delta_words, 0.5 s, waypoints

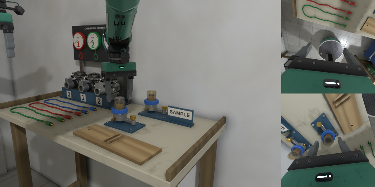R -73 194 740, 0 100 -1, -88 0 -47, 66. L -455 43 723, 0 100 -1, 85 -1 -53, 110. Camera 296, 0 24 97, 100 0 0

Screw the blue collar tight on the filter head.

R left 26 up 62 near 58 ccw 31 open 44 L right 0
